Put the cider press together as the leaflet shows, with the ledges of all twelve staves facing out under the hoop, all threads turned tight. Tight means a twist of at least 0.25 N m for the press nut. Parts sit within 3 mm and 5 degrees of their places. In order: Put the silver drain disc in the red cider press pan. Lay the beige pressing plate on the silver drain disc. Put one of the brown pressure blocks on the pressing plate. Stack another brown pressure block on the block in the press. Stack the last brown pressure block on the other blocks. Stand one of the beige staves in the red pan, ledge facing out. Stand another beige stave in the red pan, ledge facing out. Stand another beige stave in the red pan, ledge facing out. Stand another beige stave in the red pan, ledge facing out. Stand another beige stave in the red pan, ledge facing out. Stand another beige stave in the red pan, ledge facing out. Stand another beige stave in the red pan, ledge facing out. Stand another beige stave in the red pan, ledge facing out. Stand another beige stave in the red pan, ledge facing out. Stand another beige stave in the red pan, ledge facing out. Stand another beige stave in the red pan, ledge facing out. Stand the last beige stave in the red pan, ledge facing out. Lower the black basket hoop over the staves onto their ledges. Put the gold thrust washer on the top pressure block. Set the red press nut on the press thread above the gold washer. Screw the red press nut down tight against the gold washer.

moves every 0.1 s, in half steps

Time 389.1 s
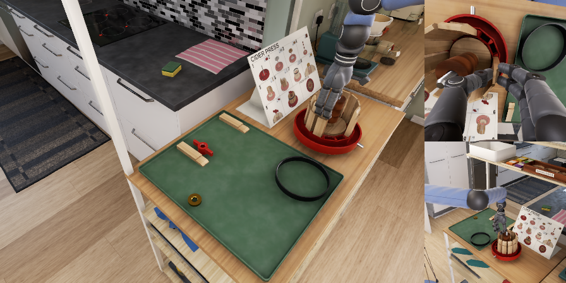C543 R595641437498600497435496424006t500485676i515515677m485514678e692515404

Rt500502499i500498499m500498499
Rt500499500i500501500m500501500
Rt500498500i500502500m500502500
hold
R498498496i500501500
R498490496
R498470496
R490446496500494500500t500494500i500505500m500506500
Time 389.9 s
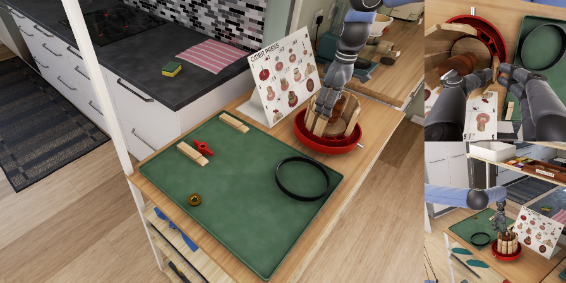C543 R595639437498600497435496424010t500484676i515517678m485515678e692514404

R468430497500474500500t500485500i500514500m500515500
R440432499500448500500e450462515
R412452502502424502500e417466524
R396478503502408502500t500496500e399474528
R390500507502400502500e387482527
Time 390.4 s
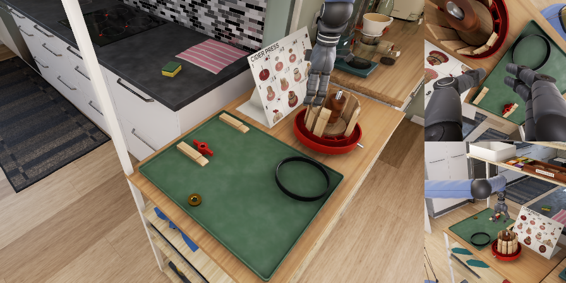C543 R575626437498600497490497401039t500469676i515530678m485530678e678506408

R392514509502400502500e387490523
R394528509504400502500e387496519
R396540509504400502500e384504515
R396548513504398502500e380508511
R396550517504398502500
